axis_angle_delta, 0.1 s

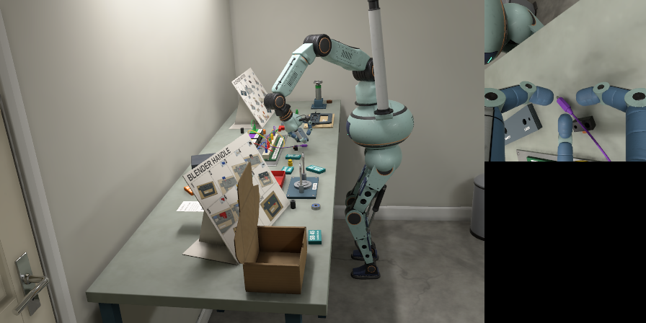R 275 379 918, -48 -36 -80, 64 48 -60, 30, tips 0 -23 132, 19 11 132, -20 12 133. Base. Camera 50 2565 1629, 22 -91 -34, -97 -21 -9

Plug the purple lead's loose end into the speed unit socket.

position: 0.6 -1.3 -0.9; rotation: 0.19 -0.04 -0.98 2.5; index: 0.0 0.0 0.0; middle: 0.0 0.0 0.0
base: 0.0 0.0 0.0
